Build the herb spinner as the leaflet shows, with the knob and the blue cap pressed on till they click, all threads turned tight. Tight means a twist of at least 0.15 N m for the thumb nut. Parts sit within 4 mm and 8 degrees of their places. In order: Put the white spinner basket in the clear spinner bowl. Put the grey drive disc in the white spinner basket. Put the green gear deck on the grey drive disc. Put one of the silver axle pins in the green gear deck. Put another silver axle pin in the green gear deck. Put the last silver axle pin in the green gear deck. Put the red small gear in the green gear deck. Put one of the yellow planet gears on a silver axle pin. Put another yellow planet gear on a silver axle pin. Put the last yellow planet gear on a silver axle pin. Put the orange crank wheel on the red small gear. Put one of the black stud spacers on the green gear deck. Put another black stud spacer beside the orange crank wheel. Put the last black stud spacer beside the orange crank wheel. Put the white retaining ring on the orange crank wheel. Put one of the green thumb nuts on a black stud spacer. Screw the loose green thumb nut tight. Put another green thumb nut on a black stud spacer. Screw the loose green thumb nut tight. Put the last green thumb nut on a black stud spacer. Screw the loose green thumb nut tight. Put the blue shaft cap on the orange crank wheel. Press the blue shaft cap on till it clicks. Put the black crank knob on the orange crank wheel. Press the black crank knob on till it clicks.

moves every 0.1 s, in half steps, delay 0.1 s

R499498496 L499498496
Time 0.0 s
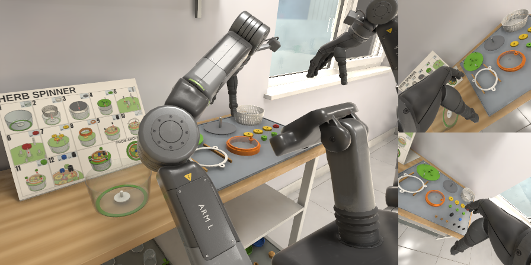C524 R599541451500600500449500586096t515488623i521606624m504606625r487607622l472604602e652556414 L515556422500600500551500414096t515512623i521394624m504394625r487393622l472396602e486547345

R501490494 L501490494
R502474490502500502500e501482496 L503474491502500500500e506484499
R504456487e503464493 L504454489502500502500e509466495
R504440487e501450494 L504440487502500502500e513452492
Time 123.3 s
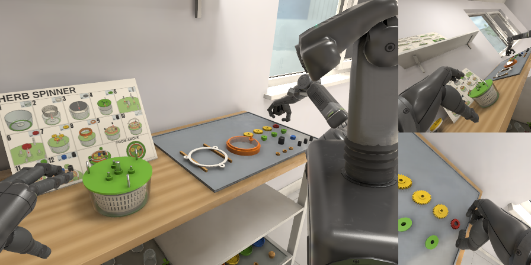C524 R594609533500600500434500576022t517521606i517573607m507544575r490540566l478539559e627587446 L443572330512564576489577436096t515512623i521394624m504394625r487393622l472396602e482559221

R500516500500500500500
hold
R500502498
hold
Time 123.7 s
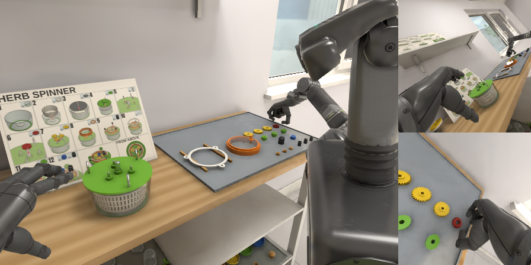C524 R594612533500600500434500576022t517521606i517573607m507544575r490540566l478539559e628588445 L443572330512564576490577436096t515512623i521394624m504394625r487393622l472396602e482559221

hold
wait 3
R497496496
R495496497
hold
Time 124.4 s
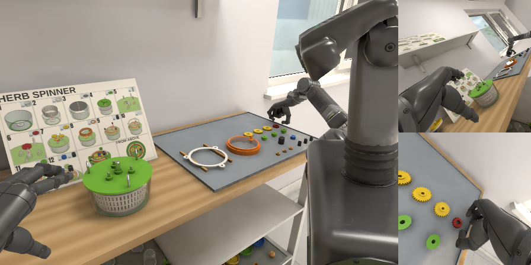C524 R594612533500600500435500576022t517521606i517573607m507544575r490540566l478539559e628588445 L443572330512564576490577436096t515512623i521394624m504394625r487393622l472396602e482559222

hold
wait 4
R497504494
R493512491
R490520489
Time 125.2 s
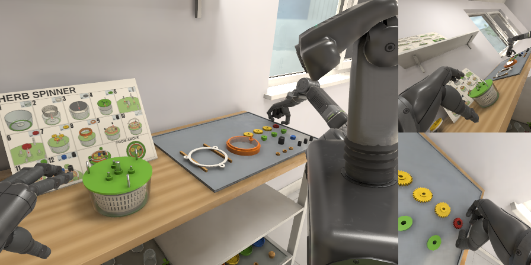C524 R593613532500600500434500576022t517521606i517573607m507544575r490540566l478539559e629589445 L443572330512564576490577436096t515512623i521394624m504394625r487393622l472396602e482559222

R490522489
R495518493
R499514496
hold
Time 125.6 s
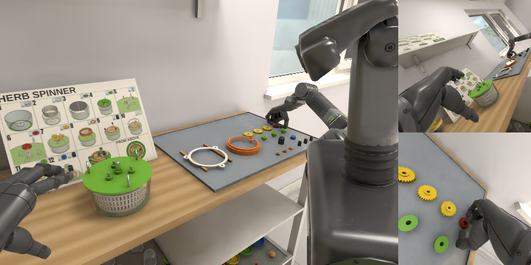C524 R592617531500600500435500576022t517521606i517573607m507544575r490540566l478539559e630591443 L443572330512564576490577436096t515512623i521394624m504394625r487393622l472396602e482559222

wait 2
Rt500505500i500496501
hold
R500500498i500495500
Rt500502500i501495500
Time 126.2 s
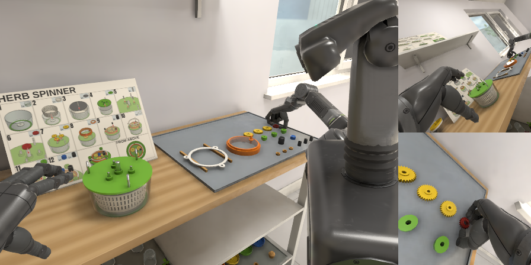C524 R592617531499600500435499576017t517525606i517571608m507544575r490540566l478539559e630591443 L443572330512564576490577436096t515512623i521394624m504394625r487393622l472396602e482559222

Ri501495500
Rt500501500i500495500
Rt500502500i500495500
Rt500503500i500495500
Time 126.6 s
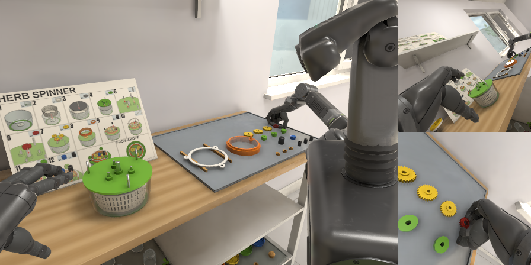C524 R592617531499600500435500576013t517527606i517566607m507544575r490540566l478539559e630591443 L443572330512564576490577436096t515512623i521394624m504394625r487393622l472396602e482559222

Rt500501499i500499499m500500499
Rt501503498i501497498m500500497r500500498l501500498
Rt501506497i501494497r500500497
Rm500500497r500500497l501501497
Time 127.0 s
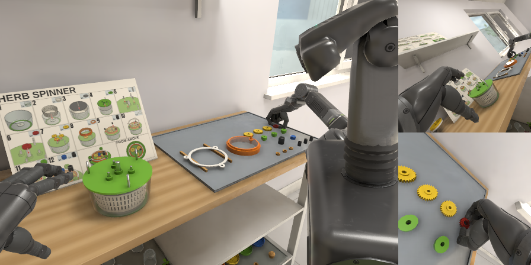C524 R592617531500600500435500576012t517527606i518565607m507544573r490540565l479539559e630591443 L443572330512564576490577436096t515512623i521394624m504394625r487393622l472396602e482559222

R500490498t500507498i501492498m500500497r500500497e495502505
R500476498m500500497r500500497l501500498e493498507
R495460497m500500497r500500497l500500498e493490509
R493450493m500500497r500500497l500500498e495486509
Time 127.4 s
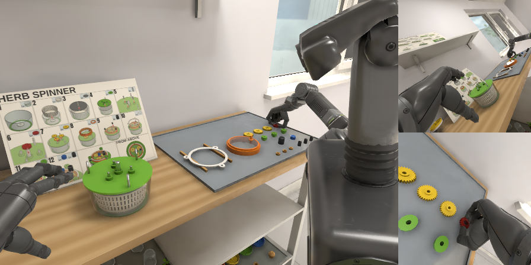C524 R592616531500600500434500576011t518529606i518564608m507544569r490540561l479540556e629591444 L443572330512564576489577436096t515512623i521394624m504394625r487393622l472396602e482559222

R485450484500498500500e497488507
R478460477i502492496m500500497r500501498l500501498e500494502
R462468463500496500500e505502495
R443478444500496498500m500500497r499501498l500501498e509510491
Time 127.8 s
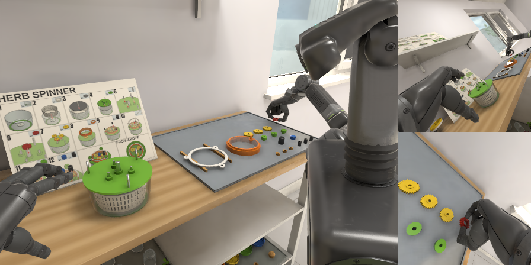C524 R590607529499600500434500575011t518529606i518565608m507544566r491540559l479540553e629589445 L443572330512564576489577437096t515512623i521394624m504394625r487393622l472396602e482559222

R424480429500494500500
R417482420500492500500
R414484418500492500500m500501499r500502499l500501499
R416484418498494500500e498504500
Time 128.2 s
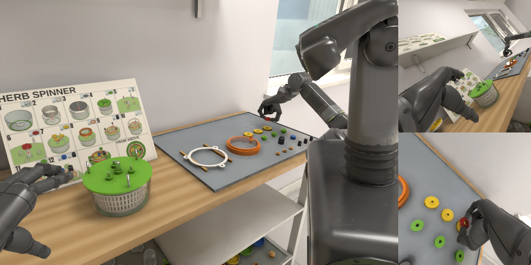C524 R576603516500600500431500572010t518529606i518564608m507544563r490541557l478541551e631591442 L443572330512564576489577436096t515512623i521394624m504394625r487393622l472396602e482559222

R416482418498494500500
R417482420498492500500
R415482420500492502500
R414482418500492502500e479490520
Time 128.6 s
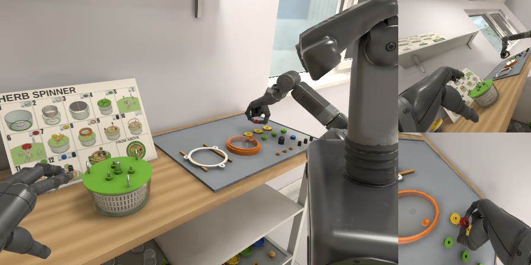C524 R559600500501600500428500569011t518529606i518564608m507545562r490543556l478542551e630590443 L443572330512564576490577436096t515512623i521394624m504394625r487393622l472396602e482559222

R417482420500492500500
R417482420498492500500
R417482420498494500500
R416484418498494500500
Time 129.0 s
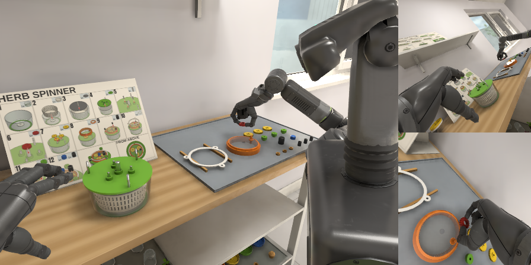C524 R542597484500600500424500565011t518529606i518564608m507545562r490543556l478542551e626586447 L443572330512564576490577436096t515512623i521394624m504394625r487393622l472396602e482559222

R419484420500492500500
R417482420500492502500
R417482420500492502500
R419482420498494500500
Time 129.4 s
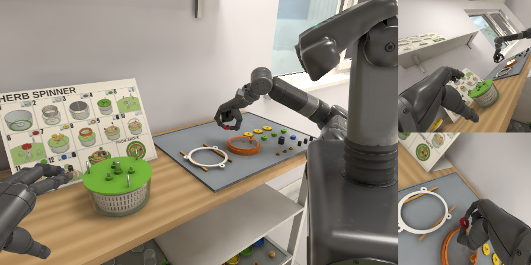C524 R523594466500600501421500561011t518529606i518564608m507545562r490543556l478542551e613576456 L442572330512564576490577436096t515512623i521394624m504394625r487393622l472396602e482559222

R417482420498492500500
R417482420500492500500
R417482420500492500500e405444517
R419482420500494502500e403442511
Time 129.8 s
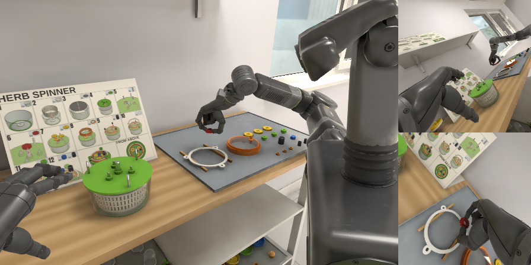C524 R508591452500600500418500557011t518529606i518564608m507545562r490543556l478542551e600568461 L442572330512564576490577436096t515512623i521394624m504394625r487393622l472396602e482559222

R419480420500494502500e401438503
R418484418500494500500
R419482420500492500500
R419484420500492502500
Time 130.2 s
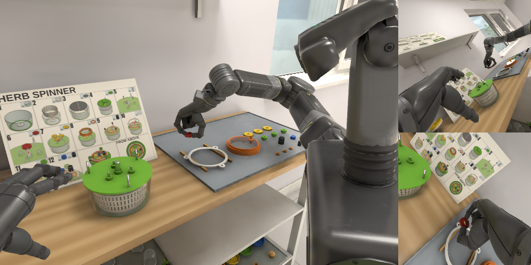C524 R491588436501600500416500554011t518529606i518564608m507545562r490543556l478542551e579556462 L442572330512564576490577436096t515512623i521394624m504394625r487393622l472396602e482559222

R419486420498492502500
R419488420498494502500e399460465
R419490422500494500500
R419490420500492502500
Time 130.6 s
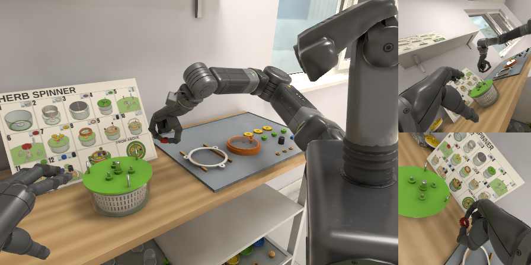C524 R472585418500600500413500549011t518529606i518564608m507545562r490543556l478542551e552545455 L442572330512564576490577436096t515512623i521394624m504394625r487393622l472396602e482559221

R421494419500492502500
R421498421500494502500e408482440
R428498430500494500500e422482441
R442500442
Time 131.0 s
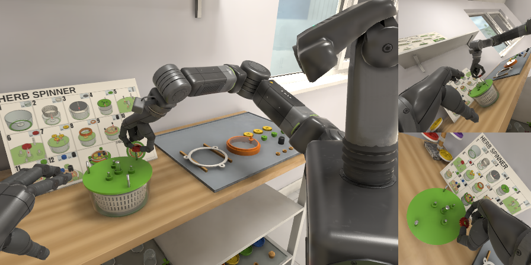C524 R457585404500600500411500545011t518529606i518564608m507545562r490543556l478542551e538543447 L442572330512564576490577437096t515512623i521394624m504394625r487393622l472396602e482559221

R464502463498496502500
R483502484
R496500499
hold
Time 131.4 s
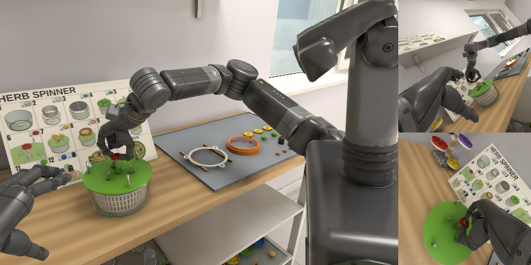C524 R448585395500600500410500543011t518529606i518564608m507545562r490543556l478542551e529541440 L442573330512564576490577437096t515512623i521394624m504394625r487393622l472396602e482559221

hold
hold
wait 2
R505500503
R507500503
